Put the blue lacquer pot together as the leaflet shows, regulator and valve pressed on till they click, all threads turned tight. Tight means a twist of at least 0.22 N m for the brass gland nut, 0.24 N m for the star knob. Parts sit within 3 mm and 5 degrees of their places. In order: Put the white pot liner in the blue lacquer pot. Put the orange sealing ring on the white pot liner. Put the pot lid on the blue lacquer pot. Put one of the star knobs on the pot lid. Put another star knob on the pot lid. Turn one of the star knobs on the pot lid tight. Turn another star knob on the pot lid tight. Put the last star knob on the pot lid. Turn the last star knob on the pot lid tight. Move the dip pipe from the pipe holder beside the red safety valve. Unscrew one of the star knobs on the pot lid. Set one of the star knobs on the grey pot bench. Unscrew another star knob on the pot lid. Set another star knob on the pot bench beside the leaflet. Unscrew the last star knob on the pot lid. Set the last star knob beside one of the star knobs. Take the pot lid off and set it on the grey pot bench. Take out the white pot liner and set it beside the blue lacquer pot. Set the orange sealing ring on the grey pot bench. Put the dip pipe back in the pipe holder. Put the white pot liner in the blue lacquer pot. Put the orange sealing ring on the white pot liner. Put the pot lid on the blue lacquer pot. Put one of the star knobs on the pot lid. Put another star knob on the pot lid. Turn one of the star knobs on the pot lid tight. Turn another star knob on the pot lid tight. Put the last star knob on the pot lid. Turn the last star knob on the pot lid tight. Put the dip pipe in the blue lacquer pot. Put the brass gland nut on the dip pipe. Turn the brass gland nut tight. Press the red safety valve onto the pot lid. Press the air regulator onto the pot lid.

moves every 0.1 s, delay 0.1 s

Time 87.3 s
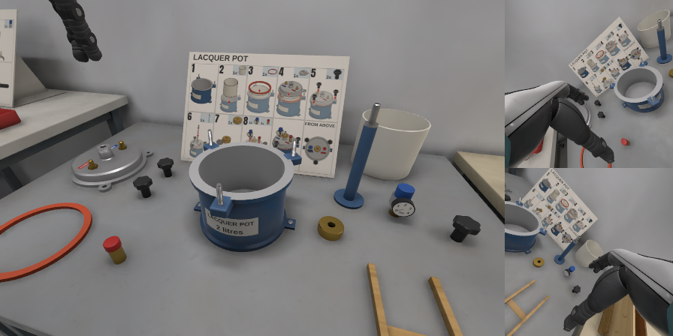C533 R569511289500600500510500600096t515488623i521606624m504606625e619506238 L451506306500600500490500401096t515512623i521394624m504394625e390499267 E506533

hold
R500498499 L500498499
R500493498e499498505 L500493498e502499505
R500486498501500500500e498495507 L500486498501500500500e504496507
R500481498e497489506 L500481498e505490505
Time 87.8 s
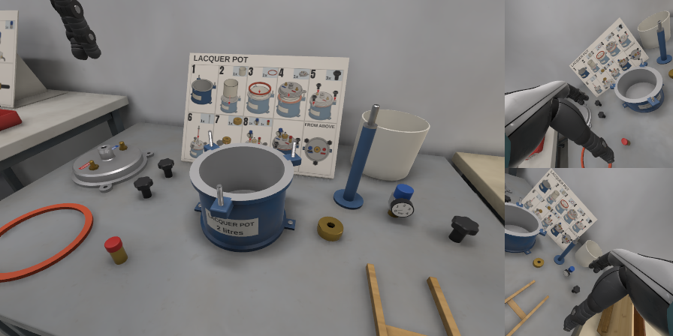C533 R569511290500600500510500600096t515488623i521606624m504606625e618508240 L451505307500600501490501401096t515512623i521394624m504394625e391501270 E506533

R499477498e495484505 L500477498e506486503
R500472499e493481504 L500472499e508482502
R500475500e494482503 L500475499e507483501
R500479500e496483500 L500479500e504483499
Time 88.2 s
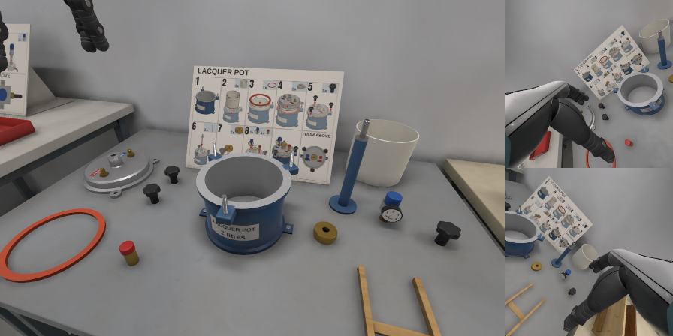C533 R570509295500600501510499600096t515488623i521606624m504606625e617511248 L452504312500600501490501401096t515512623i521394624m504394625e395504277 E506533

R500478500e496481498 L500478500e504482497
R500480499e497483498 L500480500e503483497
R500480500e496482499 L500480500e504483498
R500478501e496481498 L500478500e504482497
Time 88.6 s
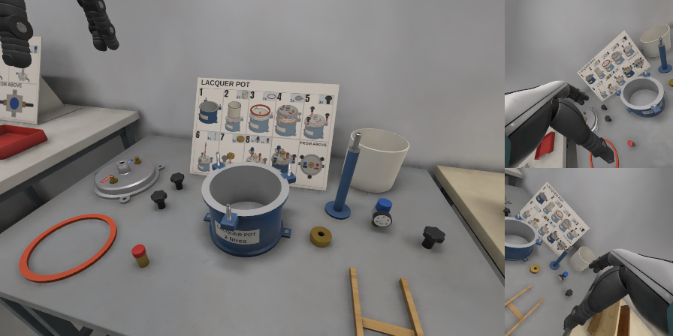C533 R570510300500600500510500600096t515488623i521606624m504606625e615513253 L452505318500600501490501401096t515512623i521394624m504394625e397507281 E506533

R500479500e496482498 L500479500e504483497
R500482500e497484499 L500481501e503484497
R500481501e497483498 L500481501e503484497
R500480501e496482498 L500480500e504483497
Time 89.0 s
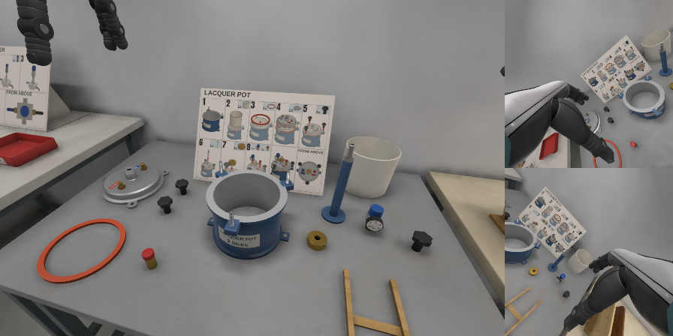C533 R571510305500600501510499600096t515488623i521606624m504606625e614513256 L453505322500600501490501401096t515512623i521394624m504394625e399507284 E506533

R500482500e497484498 L500482500e503485498
R500481501e496482498 L500481501e504483498
R500479501e496481498 L500479501e504482497
R500479501e496481498 L500479501e504481497
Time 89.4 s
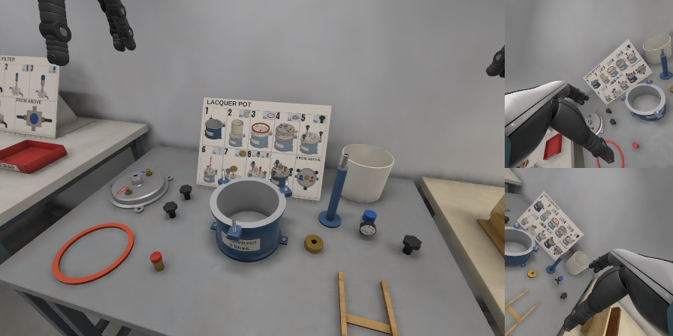C533 R571511310500600501510499600096t515488623i521606624m504606625e613515260 L453506327500600501489501401096t515512623i521394624m504394625e401509287 E506533

R500482502e497481497 L500482502e503482496
R500486502e498484497 L500486502e501485497
R500491502499500500500e499489497 L500492502499500500500e500489498
L501497502
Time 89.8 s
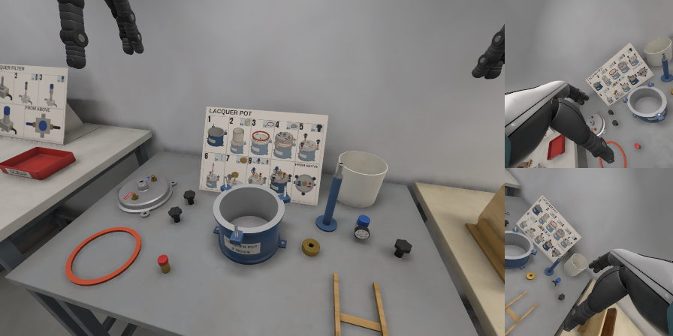C533 R572514315500600500510500600096t515488623i521606624m504606625e613517263 L454509332500600500489500401096t515512623i521394624m504394625e403512290 E506533

R501500501
hold
hold
hold
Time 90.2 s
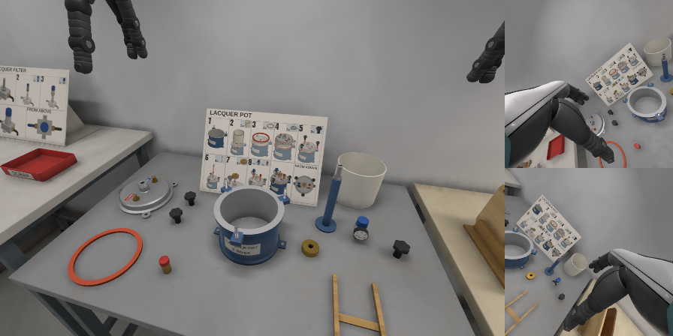C533 R572514315500600499510501600096t515488623i521606624m504606625e613517263 L454509332500600500489500401096t515512623i521394624m504394625e403511290 E506533

hold
B505506496
B514516490
R498500502 B524526484
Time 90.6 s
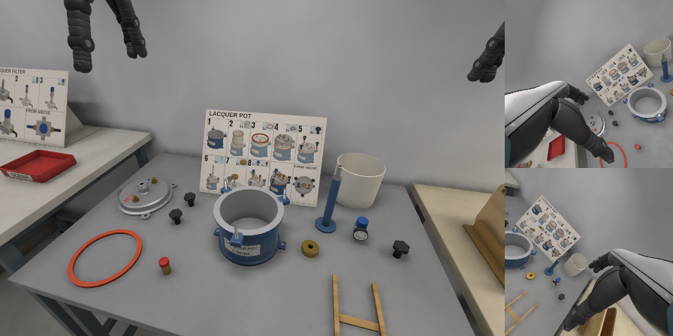C533 R572514315500600500510500600096t515488623i521606624m504606625e612517264 L454508332500600500489500401096t515512623i521394624m504394625e402511291 E506533

B532535479
B537541475
B540544473
B540543473
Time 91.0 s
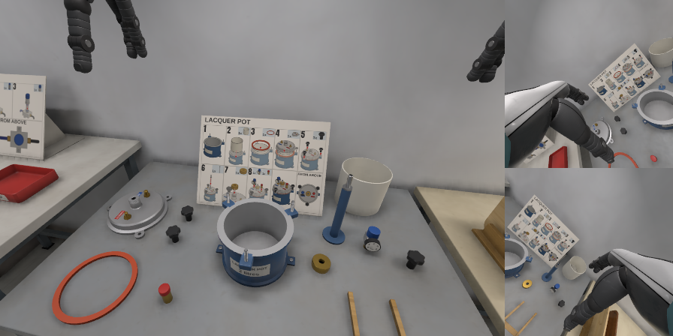C533 R572514315500600500510500600096t515488623i521606624m504606625e613517263 L454509332500600500490500401096t515512623i521394624m504394625e403511290 E506533

B537540474
B531534478
B524526483
B515517489
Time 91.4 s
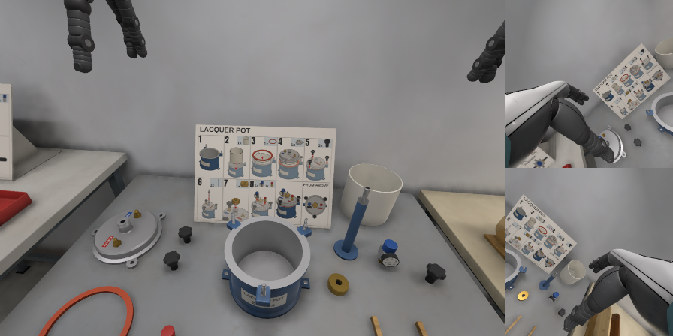C533 R572514315500600499510500600096t515488623i521606624m504606625e613517263 L454509332500600500489500401096t515512623i521394624m504394625e403511290 E506533

hold
hold
hold
hold
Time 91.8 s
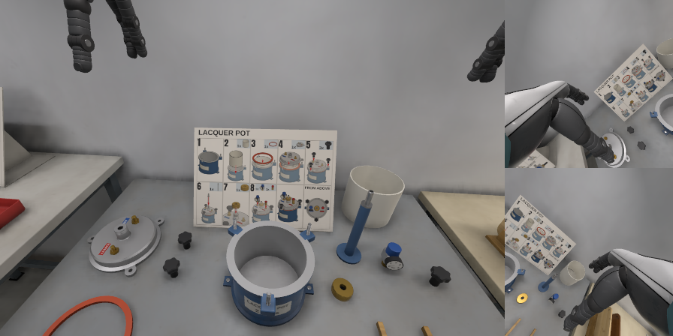C533 R572514315500600500510500600096t515488623i521606624m504606625e612517263 L454508332500600500489500401096t515512623i521394624m504394625e402511291 E506533

hold
hold
hold
hold
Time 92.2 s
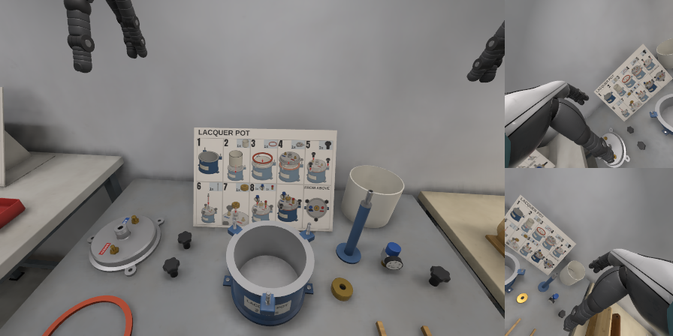C533 R572514315500600500510500600096t515488623i521606624m504606625e613517263 L454509332500600500490500401096t515512623i521394624m504394625e403511290 E506533

hold
E499503
E493520
E485545
E479563
E480561
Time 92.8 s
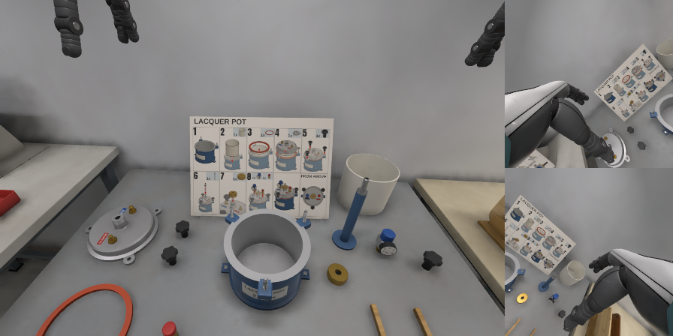C540 R568511318500600500506500600096t515488623i521606624m504606625e611514268 L450506331500600500493500400096t515512623i521394624m504394625e400509288 E503540

E486541
hold
hold
hold
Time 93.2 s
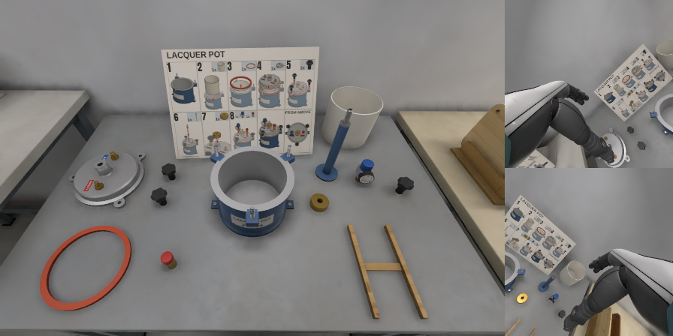C550 R563508325500600500500500600096t515488623i521606624m504606625e608511278 L444502331500600500500500400096t515512623i521394624m504394625e397505284 E500550

hold
hold
hold
R502507505501499500500t500504501i500497501m500496500e505502496
R504514512503498500500t500509501i500491501m500491500
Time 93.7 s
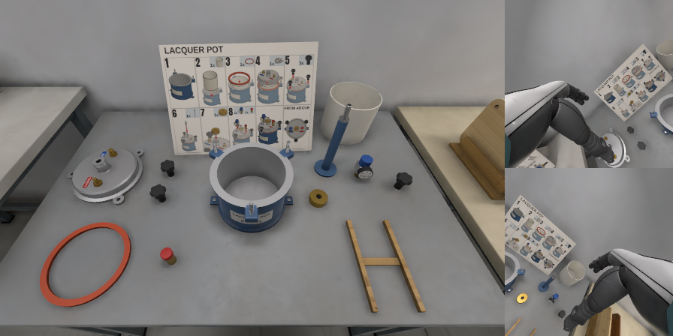C550 R563509326500600500499500600096t515489623i521605624m504606625e609511277 L443502330500600500500500400096t515512623i521394624m504394625e397505284 E500550

R507524520505496501500t500511501i500489501m500488500
R509532527506495502500t500513500i500488500m500488500
R511537531507495502500t500512500i500489500m500488500
R511539533508495501500t500512500i500489500m500488500
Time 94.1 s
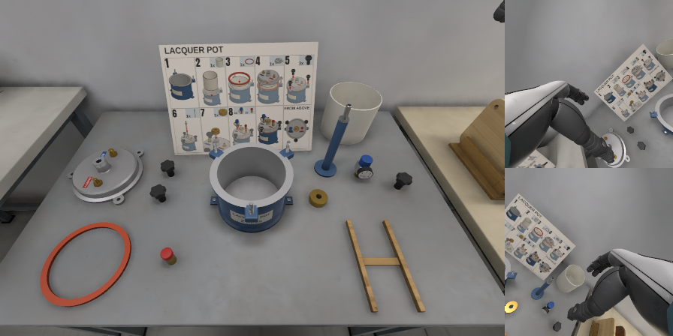C550 R566521337498600508493492599072t515504624i521590626m504591625e615521275 L443503331500600500500500400096t515512623i521394624m504394625e397505283 E500550

R511540533509494501500t500513500i500489500m500488500
R512540533509494502500t500513500i500489500m500488500
R512540533508494502500t500511500i500488500m500488500
R511539533508494501500t500499500i500499500m500499500e508520491
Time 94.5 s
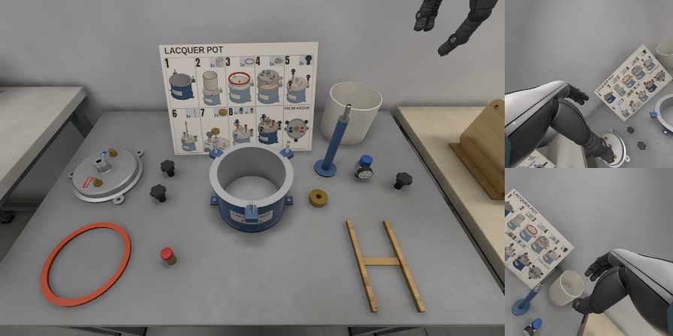C550 R571538351495598519485480597042t515519624i521576626m504576625e619532272 L443502331500600500500500400096t515512623i521394624m504394625e397505284 E500550

R511540533508494501500t501509499i500493499m500496499
R511539533509494502500t500500499i500497500m500497500
R512540534509494502500t500504500i500495500m500495500
R512540534508495502500t500507499i500495499m500498500
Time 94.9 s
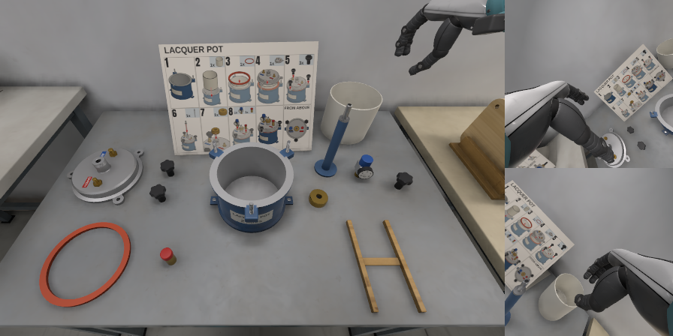C550 R575554366491595530477468592035t515522624i521571625m504572625e621540270 L443502330500600500500500400096t515512623i521394624m504394625e397505283 E500550

R511540533508495502500t501522495i500486496m500494498
R510539532508495502500t500499500i500499500m500499500
R508535525507495501500t499494501i500505501
R506530518505497500500
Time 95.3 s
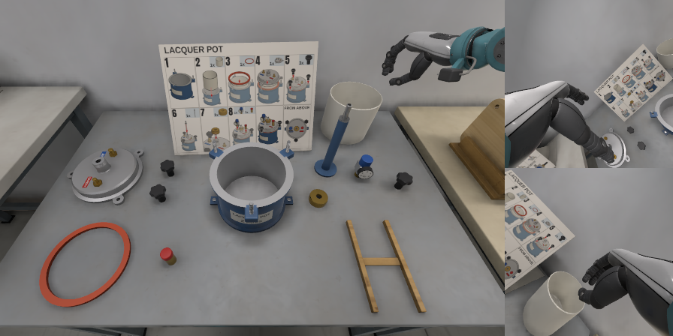C550 R579570379486591539471459586025t515528623i521567625m504569625e618548272 L443502330500600500500500400096t515512623i521394624m504394625e397505283 E500550

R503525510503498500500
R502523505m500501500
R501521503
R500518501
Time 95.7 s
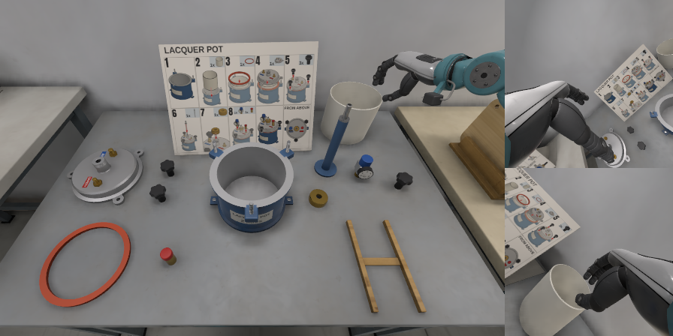C550 R580581382485590541469456585032t515524624i521570625m504570625e616553273 L443502330500600500500500400096t515512623i521394624m504394625e397505283 E500550

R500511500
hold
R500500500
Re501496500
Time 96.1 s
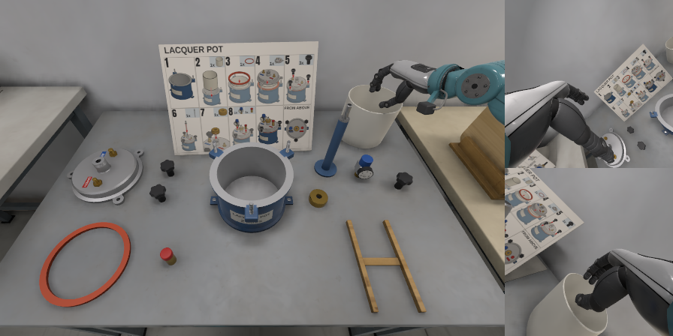C550 R580583382485590541469457585032t515524624i521570625m504570625e616554273 L443502330500600500500500400096t515512623i521394624m504394625e397505283 E500550

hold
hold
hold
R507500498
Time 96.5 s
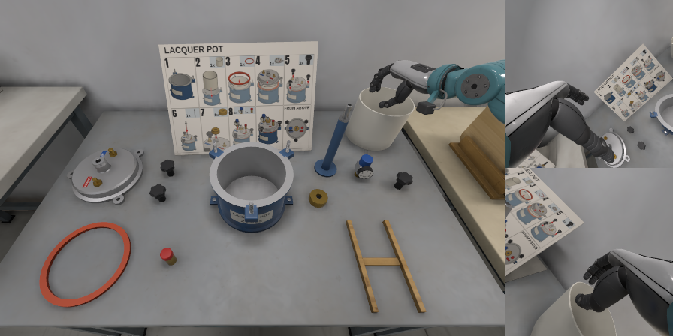C550 R581583382485590541469456585032t515524624i521570625m504570625e616553273 L443502330500600500500500400096t515512623i521394624m504394625e397505283 E500550

R515500495
R525499491
R531499488
R528499490
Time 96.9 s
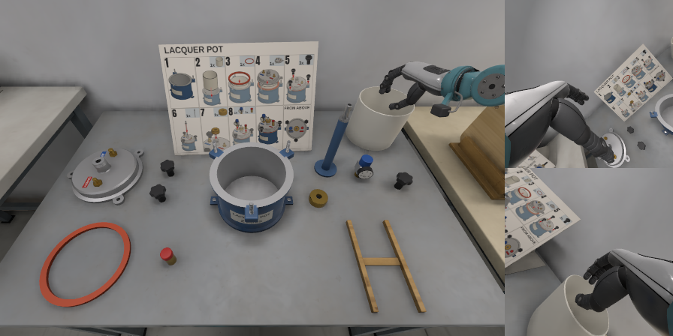C550 R591583378485590541469456585032t515524624i521570625m504570625e620552269 L443502330500600500500500400096t515512623i521394624m504394625e397505283 E500550

R520500493
R510500496
hold
hold
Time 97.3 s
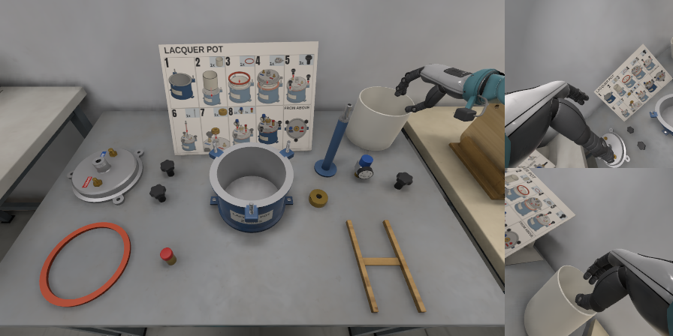C550 R595583376485590541469456585032t515524624i521570625m504570625e621552266 L443502330500600500500500400096t515512623i521394624m504394625e397505283 E500550

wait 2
R506502498t500504500i500496500m500495500
R512505496
R514511495i500496500
R510515497501500501500t501503500m500499500
